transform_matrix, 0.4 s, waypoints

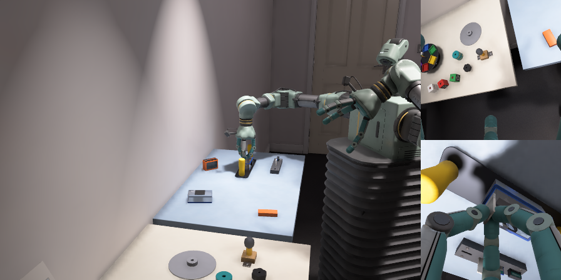R 461 -399 876, 2 3 -100, -48 -87 -4, 3, tips 0 -10 146, 7 6 145, -8 5 146. L 412 246 1177, 74 -23 -63, -31 -95 -2, 142, tips 0 82 147, 71 -41 147, -71 -41 147. Base. Camera 1034 1256 1483, -23 -93 -29, -97 24 -1
right matrix: 0.875 -0.484 0.024 0.461 -0.484 -0.875 0.027 -0.399 0.008 -0.035 -0.999 0.876; gripper: 0.003; thumb: 0.000 -0.010 0.146; index: 0.007 0.006 0.145; middle: -0.008 0.005 0.146
left matrix: 0.597 -0.309 0.740 0.412 -0.209 -0.951 -0.228 0.246 0.774 -0.019 -0.633 1.177; gripper: 0.142; thumb: 0.000 0.082 0.147; index: 0.071 -0.041 0.147; middle: -0.071 -0.041 0.147
base: 0.000 0.000 0.000

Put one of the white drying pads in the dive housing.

right matrix: 0.875 -0.484 0.024 0.461 -0.484 -0.875 0.027 -0.398 0.008 -0.036 -0.999 0.863; gripper: 0.000; thumb: 0.000 -0.006 0.145; index: 0.004 0.003 0.144; middle: -0.005 0.002 0.144
left matrix: 0.596 -0.309 0.741 0.411 -0.209 -0.951 -0.228 0.246 0.775 -0.019 -0.631 1.177
